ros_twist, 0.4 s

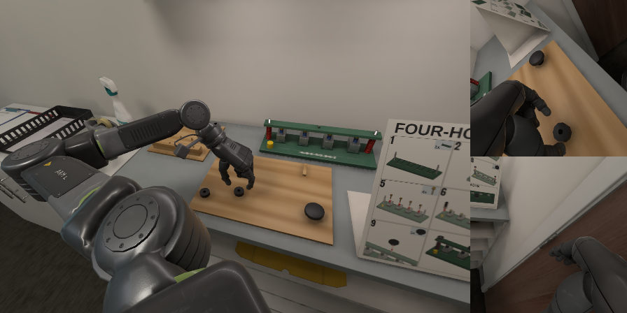R 346 -363 312, 0 0 -100, 100 0 0, 96, tips 15 -12 123, 21 106 124, 4 106 125, -13 107 122, -28 104 102. L 230 425 53, 0 0 -100, -68 74 0, 27, tips 15 -18 125, 15 -76 125, 6 -44 74, -10 -40 66, -21 -39 60. Base. Head 62 39. Camera 70 76 491, 31 69 -66, 88 -47 -7

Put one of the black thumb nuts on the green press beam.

right_twist: {linear: {x: 0.000, y: 0.000, z: 0.000}, angular: {x: 0.00, y: 0.00, z: 0.00}}
right_gripper: {position: 0.096}
right_thumb: {thumb_x: 0.000, thumb_y: 0.000, thumb_z: 0.000}
right_index: {index_x: 0.000, index_y: 0.000, index_z: 0.000}
right_middle: {middle_x: 0.000, middle_y: 0.000, middle_z: 0.000}
right_ring: {ring_x: 0.000, ring_y: 0.000, ring_z: 0.000}
right_little: {little_x: 0.000, little_y: 0.000, little_z: 0.000}
left_twist: {linear: {x: 0.001, y: -0.001, z: -0.017}, angular: {x: 0.00, y: 0.00, z: 0.00}}
left_gripper: {position: 0.027}
left_thumb: {thumb_x: 0.000, thumb_y: 0.000, thumb_z: 0.000}
left_index: {index_x: 0.000, index_y: 0.000, index_z: 0.000}
left_middle: {middle_x: 0.000, middle_y: 0.000, middle_z: 0.000}
left_ring: {ring_x: 0.000, ring_y: 0.000, ring_z: 0.000}
left_little: {little_x: 0.000, little_y: 0.000, little_z: 0.000}
cmd_vel: {linear: {x: 0.000, y: 0.000}, angular: {z: 0.000}}
head: {pan: 0.00, tilt: 0.00}
